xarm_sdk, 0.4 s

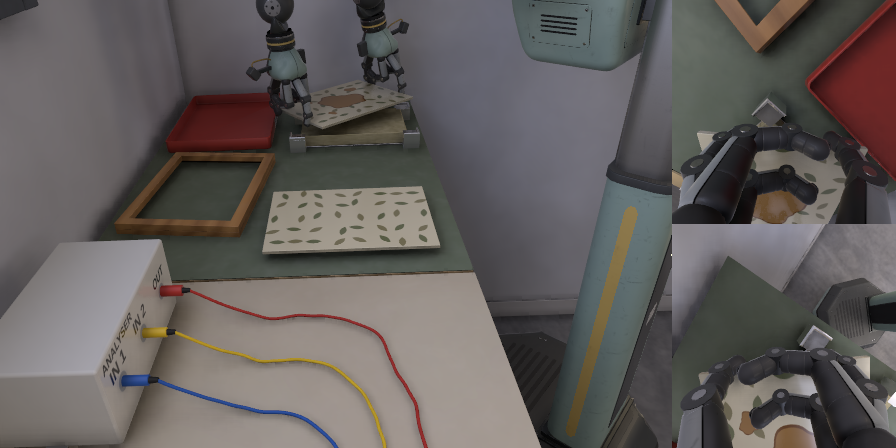R 540 -58 78, -6 -22 -97, -99 16 3, 90, tips 0 -55 145, 23 -22 97, 0 53 147, -23 -22 97. L 579 230 77, -4 -6 -100, 99 -12 -3, 90, tips 0 55 145, 23 22 98, 0 -52 147, -23 22 98. Base. Camera -296 1010 497, 59 -61 -52, -73 -68 -4
right.set_servo_cartesian([540.3, -58.0, 77.5, 178.4, -13.2, -98.7])
right.set_gripper_position(606)
right.move_thumb(0.0, -54.5, 145.1)
right.move_index(23.0, -21.7, 97.4)
right.move_middle(0.0, 53.0, 147.0)
right.move_ring(-23.0, -21.7, 97.4)
left.set_servo_cartesian([579.4, 230.4, 77.1, -178.3, 3.6, 83.5])
left.set_gripper_position(603)
left.move_thumb(0.0, 55.3, 144.9)
left.move_index(23.0, 21.5, 97.5)
left.move_middle(0.0, -51.9, 146.9)
left.move_ring(-23.0, 21.5, 97.5)
base.move(0.0, 0.0, 0.0)

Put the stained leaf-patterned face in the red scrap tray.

right.set_servo_cartesian([578.7, -48.3, 81.1, 178.8, -12.0, -87.7])
right.set_gripper_position(607)
right.move_thumb(0.0, -54.3, 144.4)
right.move_index(23.0, -21.8, 97.2)
right.move_middle(0.0, 53.4, 146.6)
right.move_ring(-23.0, -21.8, 97.2)
left.set_servo_cartesian([562.4, 219.6, 80.1, -178.4, 4.5, 94.4])
left.set_gripper_position(605)
left.move_thumb(0.0, 54.4, 145.0)
left.move_index(23.0, 21.4, 97.5)
left.move_middle(0.0, -53.0, 146.9)
left.move_ring(-23.0, 21.4, 97.4)
base.move(0.0, -0.1, 0.0)
